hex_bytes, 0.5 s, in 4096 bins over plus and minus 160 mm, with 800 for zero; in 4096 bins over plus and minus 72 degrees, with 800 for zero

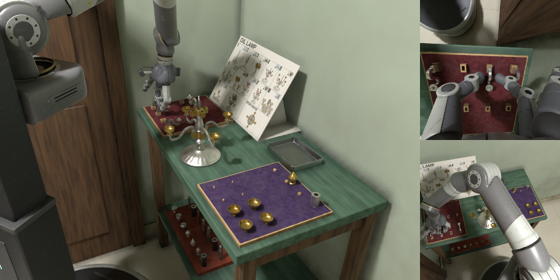R -200 653 1376, -15 99 -1, -41 -6 91, 21, tips 0 -24 176, 30 125 157, 0 21 178, -30 124 158. Base. Camera 712, 0 51 86, 100 1 0

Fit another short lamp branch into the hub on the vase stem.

8037F4808800800800EC880084B7FE8008008008007C87FE800800800800800800
